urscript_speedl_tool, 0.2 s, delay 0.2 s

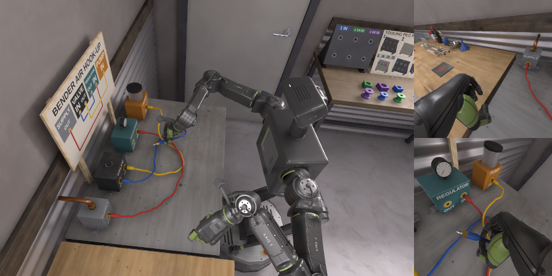R -109 949 761, -23 92 -31, -31 23 92, 0, tips 17 34 107, 20 51 109, 7 45 62, -10 43 55, -22 42 50. L 44 859 320, -33 90 28, 66 0 75, 12, tips 17 -27 107, 17 -66 108, 6 -44 74, -10 -40 66, -22 -39 60. Base. Camera 1911, 7 76 64, 100 -9 0

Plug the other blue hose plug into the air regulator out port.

speedl(in_tool([0.094, 0.032, 0.077, -0.13, 0.21, 0.78]), a=5) # right
rq_move(255) # right
set_thumb([0.000, -0.005, 0.005]) # right
set_index([0.000, 0.005, 0.005]) # right
set_middle([0.000, 0.000, 0.000]) # right
set_ring([0.000, 0.000, 0.000]) # right
set_little([0.000, 0.000, 0.000]) # right
speedl(in_tool([0.000, 0.000, 0.000, 0.00, 0.00, 0.00]), a=5) # left
rq_move(221) # left
set_thumb([0.000, 0.000, 0.000]) # left
set_index([0.000, 0.000, 0.000]) # left
set_middle([0.000, 0.000, 0.000]) # left
set_ring([0.000, 0.000, 0.000]) # left
set_little([0.000, 0.000, 0.000]) # left
set_base([0.000, 0.000, 0.00])
